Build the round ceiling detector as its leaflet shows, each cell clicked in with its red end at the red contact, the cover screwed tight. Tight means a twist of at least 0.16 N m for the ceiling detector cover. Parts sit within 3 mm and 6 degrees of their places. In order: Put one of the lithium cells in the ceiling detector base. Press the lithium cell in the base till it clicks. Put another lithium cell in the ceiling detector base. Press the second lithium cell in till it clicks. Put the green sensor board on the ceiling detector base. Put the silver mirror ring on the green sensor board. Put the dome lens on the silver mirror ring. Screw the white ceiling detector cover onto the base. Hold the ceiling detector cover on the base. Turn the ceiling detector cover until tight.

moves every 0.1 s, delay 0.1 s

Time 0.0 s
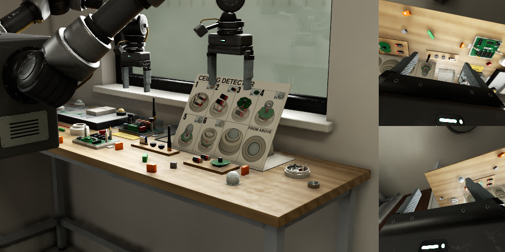C513 R522551579500600500433500574110e492476524 L452572699500600500433500574110e390492690

hold
B504500499
B515500498
B529500496
B543500495
B553500493
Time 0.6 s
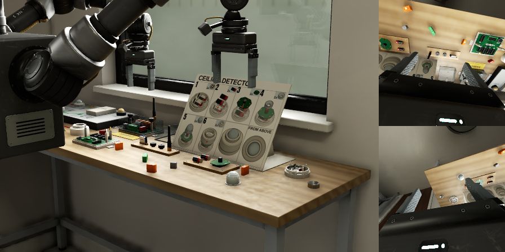C513 R527550582501600500434500575110e496476527 L457571703501600500434500575110e394492694

B562500492
B563499491
B562499492
B555500493
B546500496
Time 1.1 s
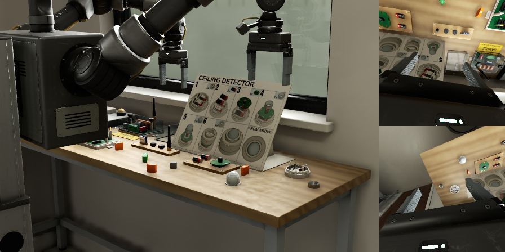C513 R552551599500600500436500577110e517476543 L485572721500600500436500577110e421492713

B534500496
B520500497
hold
hold
hold
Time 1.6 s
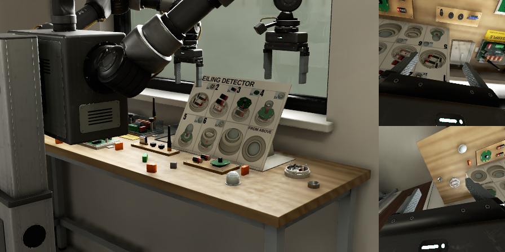C513 R561551606500600500437500577110e528476552 L496572728500600500437500577110e434492722

hold
hold
hold
hold
hold
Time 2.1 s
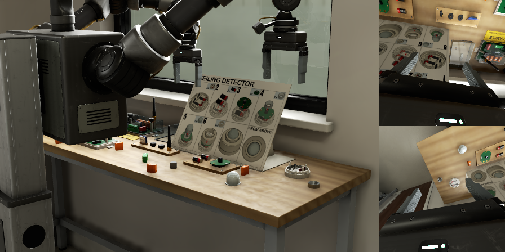C513 R561551605500600500437500577110e528476552 L496572728500600500437500577110e433492722

hold
hold
hold
R501500500
R501499497
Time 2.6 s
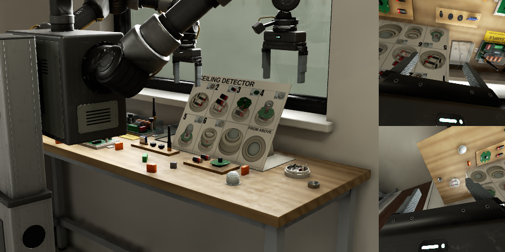C513 R561551605500600500436500577110e528476552 L495572728500600500437500577110e433492722

R501497492501500499500
R503496486502500499500
R504495479502500499500e494498479
R505494473503500499500e491497474
R505494469504499498500e489499468
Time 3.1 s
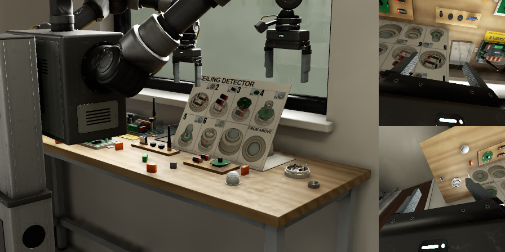C513 R562549599501600502436499577110e527476546 L495572728500600500437500577110e433492722

R504495465505499498500e489502462
R503497462505498499500e488505459
R501500460506498500500e487509456
R498505460507497500500e486514453
R495509462509496500500e485519450
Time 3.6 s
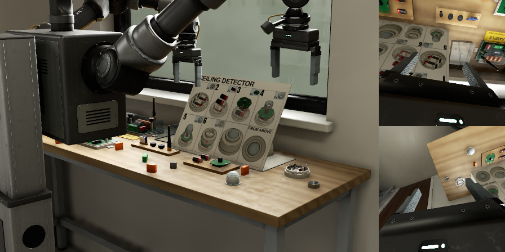C513 R564548581503599512434493575110e521478528 L495572728500600500437500577110e433492722

R492514465510494500500e485524451
R489519471511492501500e487531453
R486523478511490501500e489536456
R484527487512488501500e492540461
R481530497514486501500e495546465
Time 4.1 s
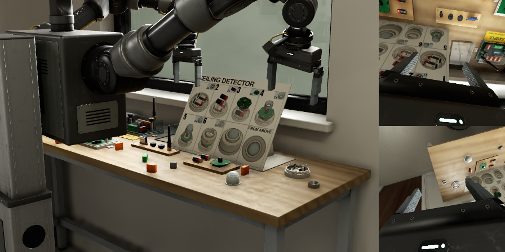C513 R559557567499595530426480564110e515491504 L495572728500600500437500577110e433492722

R479530507515484501500e499550471
R476529517515482500500e503552478
R475527525515480499500e507551486
R472525533516478498500e511551495
R471520539516476497500e515549501
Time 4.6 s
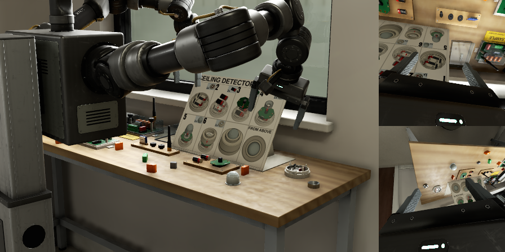C513 R548571573487585551411467532110e515515491 L495572728500600500437500577110e433492722

R469515544516475496500e519546508
R468510545515475495500e521541514
R466506545514475494500e523537518
R466503543513475494500e523531523
R466499540512476493500e523522525
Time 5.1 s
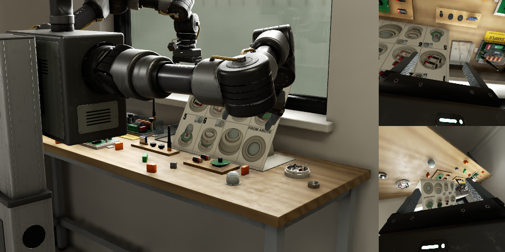C513 R532577595469572562405473485110e524537495 L495572728500600500436500577110e433492722

R466497537511477492500e521515526
R467496532510478492500e521512527
R470496527509480493500e520508526
R473496522508482494500e517506524
R476496518507484494500e514502521
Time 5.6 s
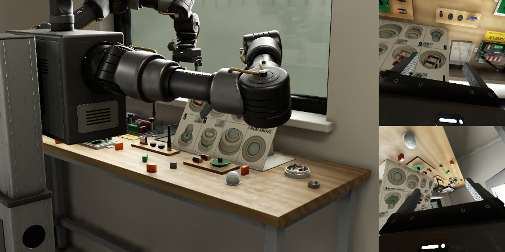C513 R517576611455567559416490447110e534545508 L495572728500600500437500577110e433492722

R480496514505487495500e511499518
R484496511504489496500
R488498507503492497500
R493499504502495498500
R496499502
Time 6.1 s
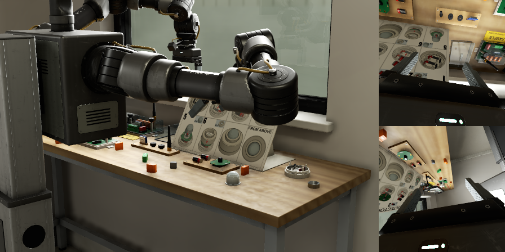C513 R508574617449566555427501431110e540545517 L495572728500600500437500577110e433492722

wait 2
R500500500
hold
R500502502500500499460
R499508510497500496460
R498516522493500493460
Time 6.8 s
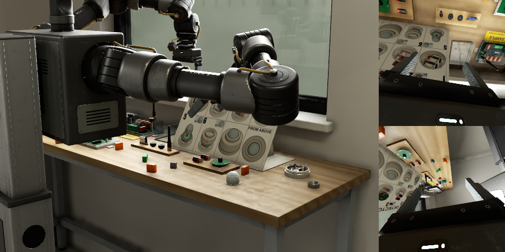C513 R508574617449566555428502431110e540546518 L495572728500600500437500577110e433492722

R496525536489500490460e526502566
R495532545486499487460e525492580
R495534549485499485460e521478589
R495535549485499484469e512470591
R495534548485500484500e504465592
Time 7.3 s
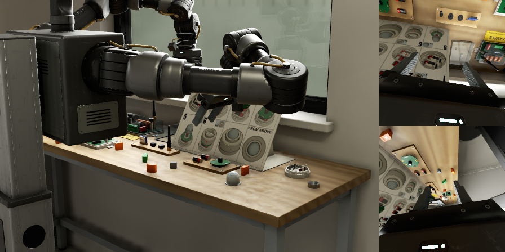C513 R506587634461582541429501430049e551544548 L495572728500600500436500577110e433492722

R496534547485500485500e492463592
R496534548484500485500e482462595
R497535547485500485500e470465594
R496536546485499484500e461470592
R497536542486500485500e456485584
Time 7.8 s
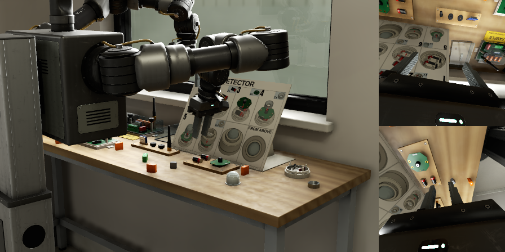C513 R504604657483597517430500429032e546527594 L495572728500600500437500577110e433492722

R498533530489500488500e462501564
R499529517493500493500e473505540
R500517506497500497500e487503518
R501507501499500499500
R500500499
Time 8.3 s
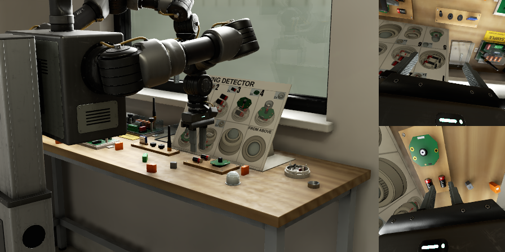C513 R504618670500600500431500428032e531524621 L495572728500600500437500577110e433492722

hold
hold
hold
R499507500
R499514499
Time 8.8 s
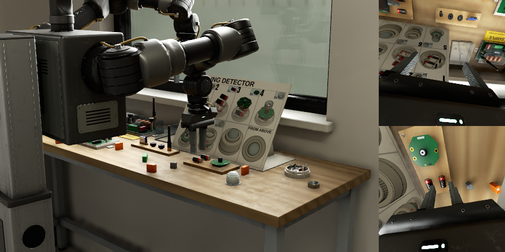C513 R504618670500600500431500428032e531524621 L495572728500600500437500577110e433492722

R498520499
R499519500
R499515500
R500509500
hold
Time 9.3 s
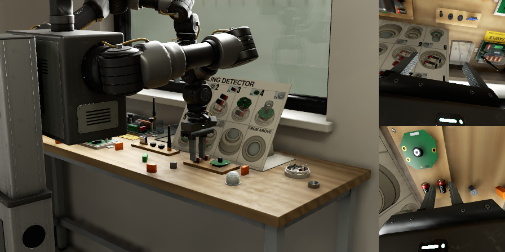C513 R503626670500600500431500428032e531530623 L495572728500600500437500577110e433492722

hold
hold
R500500499500500500468
hold
hold
hold
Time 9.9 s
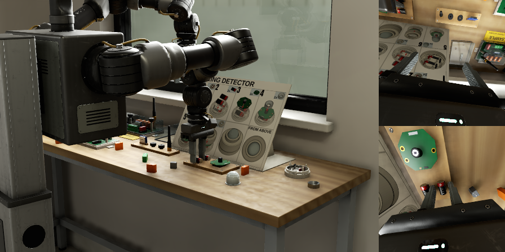C513 R503627670500600500431500428024e531531623 L495572728500600500437500577110e433492722

hold
hold
R500493500
R500482500
R505470497
R512464491
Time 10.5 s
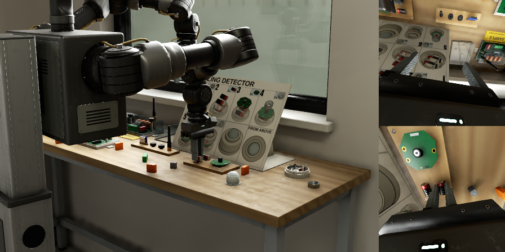C513 R503624670500600500431500428015e531529622 L495572728500600500437500577110e433492722

R524465484
R536473476e518476466
R545482471
R549491467
R551497469
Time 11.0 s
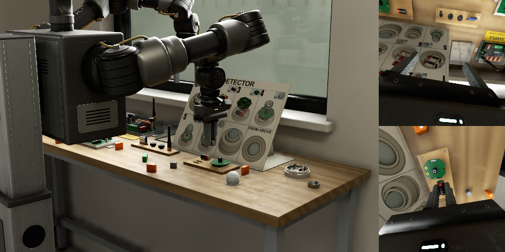C513 R516610661500600500431500428015e538518609 L495572728500600500437500577110e433492722

R553500471
R555500476
R556500480
R559500485e505498483
R560500490
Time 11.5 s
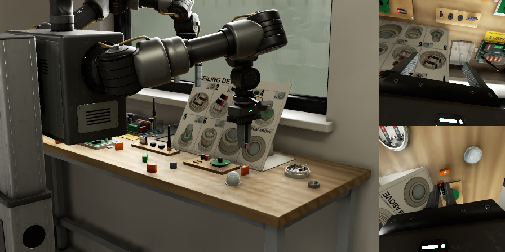C513 R542609648499600500431500428015e546518591 L495572728500600500437500577110e433492722

R560500495
R559500498
R558504499
R554511500
R542519500
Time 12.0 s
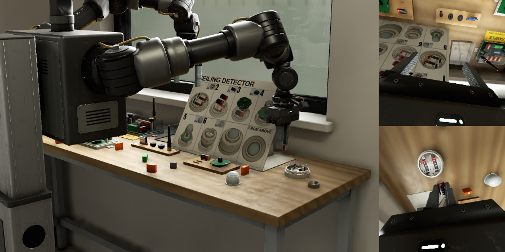C513 R571610645499600500431499428015e546520593 L495572728500600500437500577110e433492722

R526524501
R511521501
hold
R500503501
R499500500
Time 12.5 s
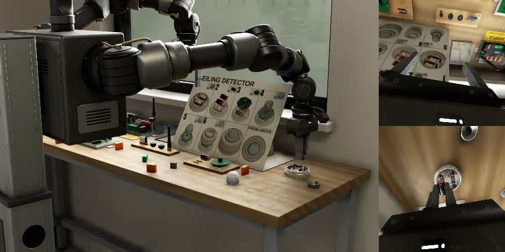C513 R584618645500600500431500428015e544529601 L495572728500600500437500577110e433492722

hold
R499501500
R498506500
R498511499
R498514499
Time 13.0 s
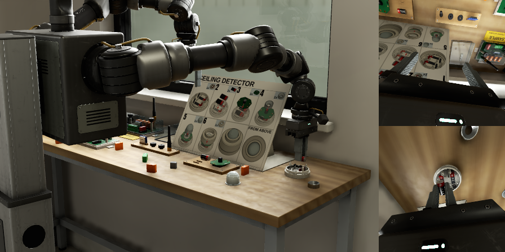C513 R583620645500600500431500428015e544529600 L495572728500600500437500577110e433492722

R499513499
R500510500
R500506500500500500510
R500503500500500500504
hold
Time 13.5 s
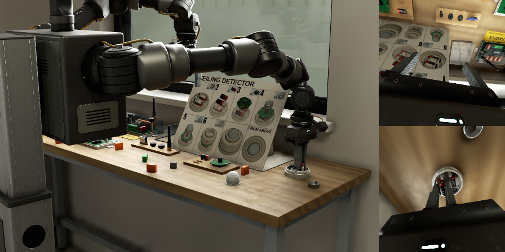C513 R583625645500600500431500428015e544533601 L495572728500600500437500577110e433492722

hold
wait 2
R500499500
R500495500
R500490500
R500488500
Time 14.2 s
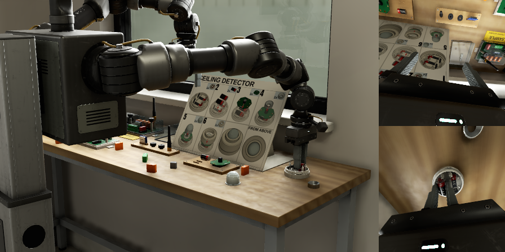C513 R583625645500600500431500428019e544533601 L495572728500600500437500577110e433492722

R499489500
R499494500
R500497500
hold
R500500500500500500481
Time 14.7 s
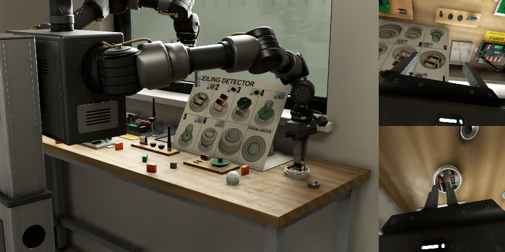C513 R583621645500600500431500428019e544530600 L495572728500600500437500577110e433492722

hold
hold
hold
hold
R500504500
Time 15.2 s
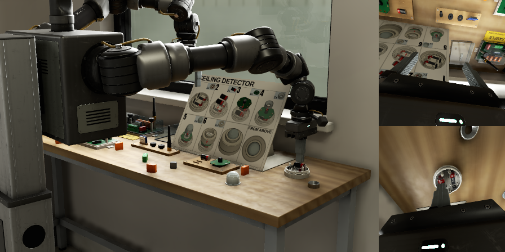C513 R583621645500600500431500428000e544530600 L495572728500600500437500577110e433492722

R500508500
R500510500
R500510500
R500513500
R500513500
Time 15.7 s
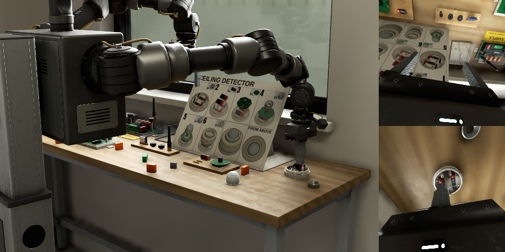C513 R583623644500600500430500428000e544532601 L495572728500600500437500577110e433492722

R500513500
hold
hold
R501501501
R500488501
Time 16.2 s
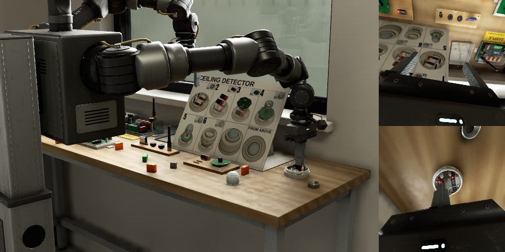C513 R583623644500600500430500428000e544532600 L495571728500600500437500577110e433492722

R494470502
R485455501
R470456502
R457467504500500500532
R448482506e502481483
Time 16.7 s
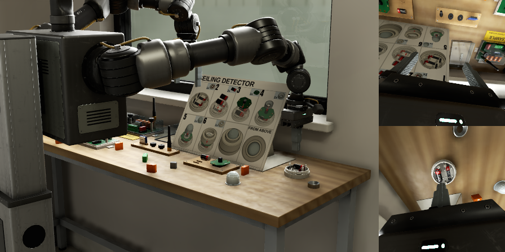C513 R578610645500600500431500428000e545522596 L495572728500600500436500577110e433492722

R443492508e501488489
R440498511e497487499
R438499515e493487511
R440500520
R442500525
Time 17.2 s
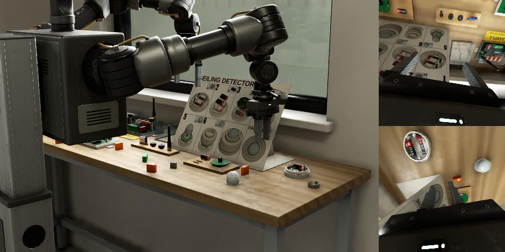C513 R551605650500600500431500428032e544514592 L496572728500600500437500577110e433492722

R445501531
R449501535
R451503539e477502544
R453507539e475505544
R458516536e476512541
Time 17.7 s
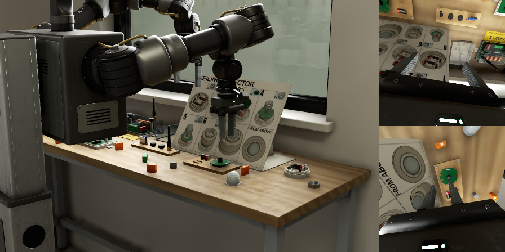C513 R525605665500600500431500428032e537515609 L496572728500600500437500577110e433492722

R467526529e480520534
R481531518
R491530508
R498519502
hold
